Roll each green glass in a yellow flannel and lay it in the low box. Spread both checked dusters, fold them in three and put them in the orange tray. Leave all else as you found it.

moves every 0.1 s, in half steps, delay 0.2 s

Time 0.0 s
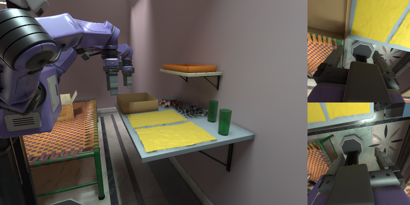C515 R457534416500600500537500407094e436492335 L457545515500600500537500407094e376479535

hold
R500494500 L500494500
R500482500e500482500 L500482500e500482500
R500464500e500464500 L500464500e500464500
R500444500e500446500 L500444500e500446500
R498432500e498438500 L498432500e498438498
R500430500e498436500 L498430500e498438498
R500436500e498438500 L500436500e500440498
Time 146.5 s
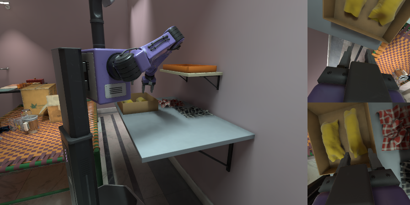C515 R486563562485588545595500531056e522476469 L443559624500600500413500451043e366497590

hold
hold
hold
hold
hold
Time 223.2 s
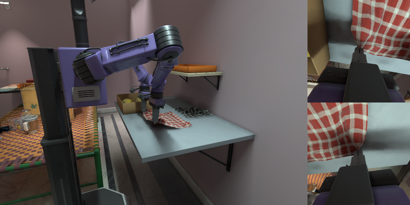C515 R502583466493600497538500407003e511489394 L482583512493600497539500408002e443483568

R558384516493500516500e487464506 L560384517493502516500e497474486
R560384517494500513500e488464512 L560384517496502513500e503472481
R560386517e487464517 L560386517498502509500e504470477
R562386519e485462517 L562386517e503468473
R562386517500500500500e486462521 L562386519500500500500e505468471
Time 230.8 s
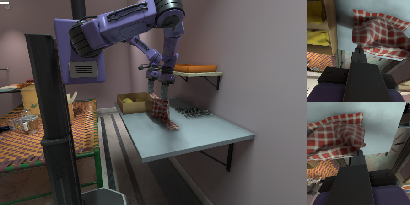C515 R512553466485599494537500407003e511464394 L493553513486599494538500407002e446459565

hold
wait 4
R500496500 L500498502
R509484504502500498500 L509486504502500498500
R522468510503500495500 L522470510501500496500
R540448517503500493500 L539446515503500493500
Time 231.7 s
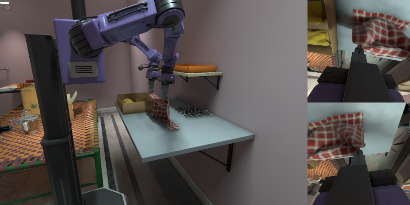C515 R512553466485599493537500407003e511464394 L493553513486599494538500407002e446459565

R553432521504500491500 L553430521504500491500
R562420525504500489500e491472506 L561420523504500489500e492472491
R566416526506500487500e491474506 L566418526506500487500e492476491
R566418526505500485500e492476510 L566418526506500487500
R566422526505500485500e492476512 L566422526506500487500
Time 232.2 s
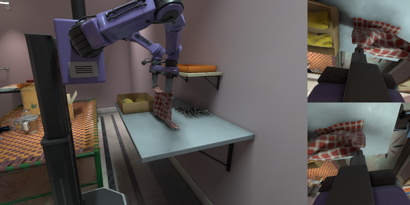C515 R521541470491599496537500407003e509458394 L502541517491600496538500407002e444454564

R564436525505500485500 L564436527506500487500
R562452525506500487500 L562454525506500487500
R557472522506500487500 L559470524506500487500
R553482523504500487500 L555482520506500487500
R542492517504500489500 L542492517504500489500
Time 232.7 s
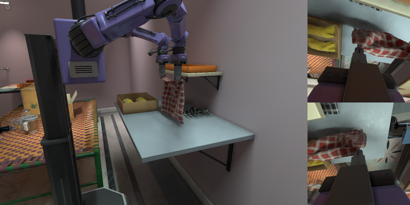C515 R534528475500600500537500407003e508455398 L515528522500600500538500407002e445450561

R531500513504500491500 L528500511504500489500
R518510507503500493500 L518510507e503512504
R509520504 L509518504
R502528502 L504528501
R498532498e508518497 L498532500
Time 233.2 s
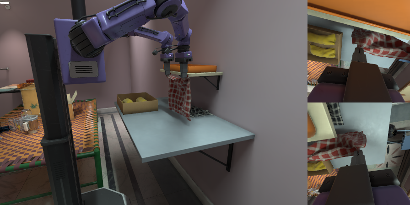C515 R541527478507600502537500407003e508455399 L522527525507600503538500407002e446451560

R489534496500500502500 L489536496
R478534490 L476534490498500502500
R467538486499500506500 L467536486497500505500
R460540483498500509500 L458540483496500509500
R454544482496500511500 L454544482496502511500e502516510
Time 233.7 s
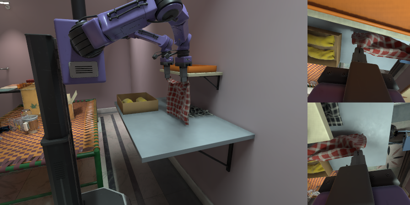C515 R539534477507600502537500407003e509458399 L521534524507600503538500407002e446453561

R452548480494500513500 L452550482494502513500
R450552481493500516500 L450552481495500515500
R447554479493500516500e507524495 L447554479495500515500
R445556480494500513500 L447556477494500513500
R445558478496500511500 L445558478494500511500
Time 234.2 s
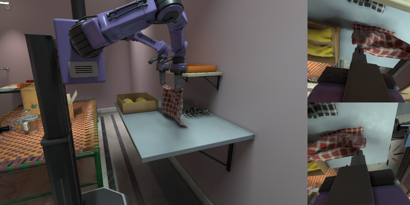C515 R531542474500600500537500407003e510460398 L512542521500600500537500407002e447456563

R445560476496500511500 L445558478494500511500
R443560476496500511500 L443560476496500511500e505524507
R443560476496500511500 L441562476496500511500e507528507
R441562476496500511500 L441562476496500511500e507528507
R441560476496500511500 L441560476496500509500e507526505
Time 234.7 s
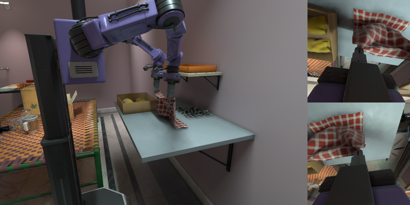C515 R519555469490599496537500407003e512465396 L500555516490599496537500407002e448461564

R441560476 L441560476497500507500e507524503
R443560476 L441560476e506522501
R441560476 L441560476e508520499
R441560476 L441558476e509518496
R441558476502500498500 L443558476500500498500e511516494
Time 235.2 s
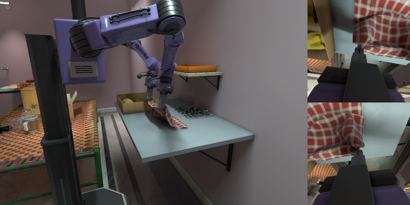C515 R507568464485599493537500407003e513470396 L488568511485599494537500407002e449466564

R443558478e504526501 L443558476501500496500e513518492
R443556478501500496500e505524503 L443556476
R443552478503500495500e503528506 L443552478501500496500
R445550478503500493500e503524508 L445550480501500496500
R447546479503500493500e503524508 L447548479503500493500
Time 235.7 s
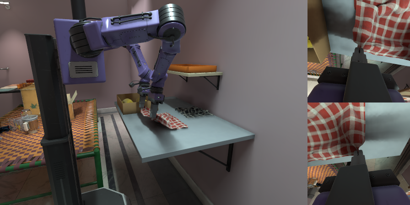C515 R497579460486599494537500407003e513474396 L478579507487599495537500407002e452469563

R450544481503500493500 L449544479502500491500
R454542482505500493500 L454540480502500491500
R458540483504500491500 L456538484502500491500
R463536485504500491500 L463536485502500491500
R467532488504500491500 L467532488504500491500
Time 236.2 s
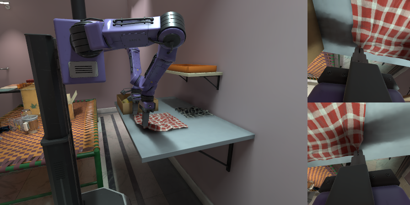C515 R485589455491600496537500407003e514480399 L466589502492600496537500407002e456473558

R472528489504500491500 L473528489504500491500
R478524490504500491500 L476524492504500491500
R482520493502500491500 L484520493502500491500
R489514496503500493500 L489514494503500493500
L493508497501500496500
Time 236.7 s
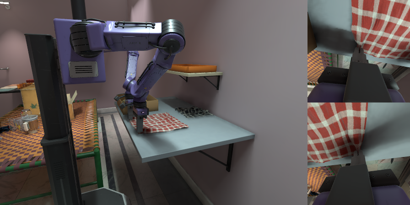C515 R479595453497600499537500407003e514484401 L461595500497600499537500407002e459476554

hold
hold
hold
R500502500 L500502500
R500504498500500500511 L500506500500500500511
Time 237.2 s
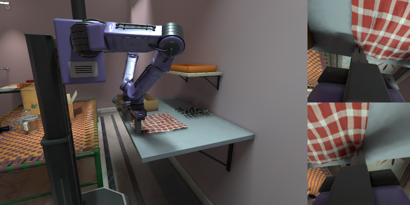C515 R478597452500600500537500407003e514486401 L459597499500600500537500407002e460478553

R501506494 L497506505
R504504489500500500512 L496504511500500500513
R505502485 L493502516
R507500484500500500511 L493502518500500500511
R507500484 L493500518
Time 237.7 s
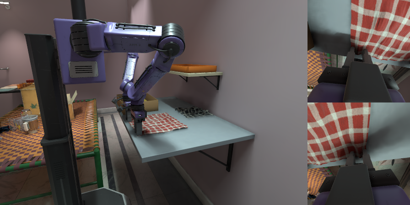C515 R478598451500600500537500407026e514486400 L459598500500600500537500407026e459478554

R507500484500500500510 L493500518500500500510
R505500485 L495502517
R505500485 L495502515
hold
R503498493 L497498507
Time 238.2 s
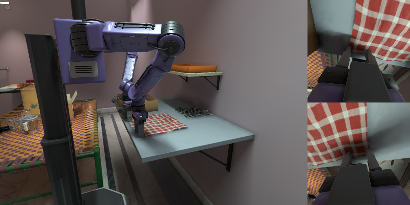C515 R480598448500600500537500407047e514485397 L457598504500600500537500407047e458477557

R502488498500496500500e501494492 L499490504500504500500
R500478500500492500500 L500478502500508500500
R502466502500482500500 L502466502500516500500
R504460501500474498500 L502460502500526500500
R508462501498464498500 L507462503500536500500e492460499
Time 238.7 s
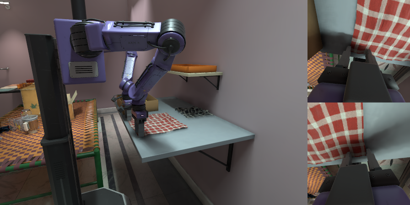C515 R480595447500600500541500409047e514483395 L457595505500600500534500406047e457475557

R513466504498458500500 L511466506500544500500e492462499
R518472507498452500500 L518472507500548500500e493462497
R522474508500452500500 L522474510500548500497e493466495
R526478509500450500500 L527478511500548500500e493468495
R530478511500450500500 L529478513500548500500e491472498
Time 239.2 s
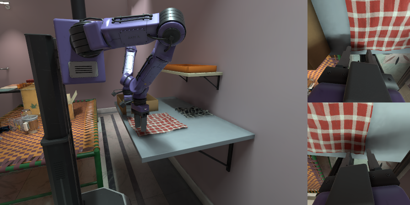C515 R482588448500600500563500422047e514476395 L459588506500600500509500400047e456468557

R535480512500450500500 L533480514500550500500e490476502
R535482514500450500497 L535482516500550500500e491480504
R535486514500452500500e497488494 L535486516500550500500e491488506
R537488515500452500500e497490496 L537488515500550500500e493492505
R537490513500450500500e497494496 L537490515500550500500e493496507
